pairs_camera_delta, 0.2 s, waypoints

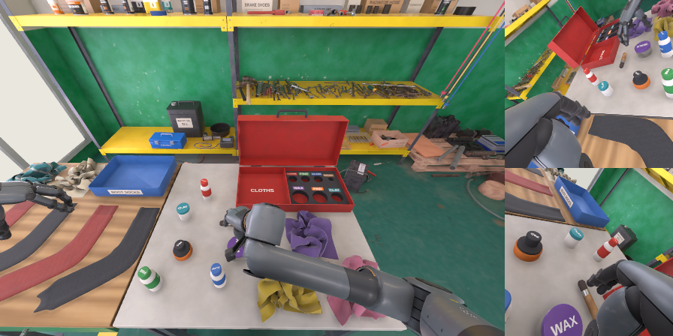R -43 205 572, 1 74 67, -57 -55 61, 96, tips 17 -12 122, 29 105 124, 6 106 125, -13 40 67. L -530 127 466, -1 74 67, -72 46 -52, 96, tips 17 13 122, 29 -106 123, 6 -107 125, -18 -107 121. Base. Head 0 42. Camera 1462, 0 -74 -67

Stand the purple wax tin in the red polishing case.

R: position x=+1 y=+8 z=+8 rotation rx=+0.0 ry=+0.4 rz=+0.3 grip=-5 thumb thumb_x=+0 thumb_y=+7 thumb_z=+2 index index_x=+0 index_y=-4 index_z=+1 middle middle_x=+0 middle_y=-5 middle_z=+0 ring ring_x=+0 ring_y=+0 ring_z=+0 | L: position x=+0 y=+0 z=+0 thumb thumb_x=+0 thumb_y=+0 thumb_z=+0 middle middle_x=+0 middle_y=+0 middle_z=+0 ring ring_x=+0 ring_y=+0 ring_z=+0 | base forward=+0 left=+0 turn_left=+0.0 | head pan=-0.1 tilt=+0.0
